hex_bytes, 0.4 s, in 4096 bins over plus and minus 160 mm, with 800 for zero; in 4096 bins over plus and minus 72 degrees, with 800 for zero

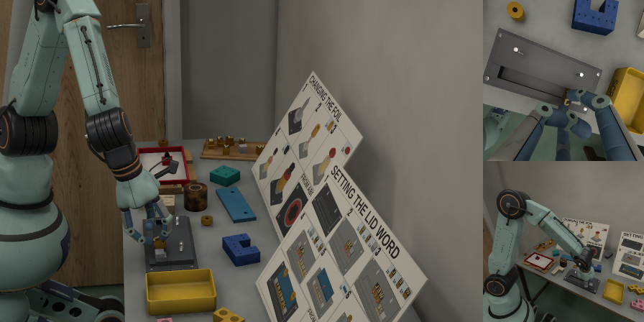R -163 842 1451, 34 94 4, 0 4 -100, 26, tips 0 28 102, 11 8 146, -18 10 147. Base. Camera 901, 1 42 91, 100 -1 0

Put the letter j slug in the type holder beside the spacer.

7E88048607F97F9830ECA800800800800800800800800800800800800
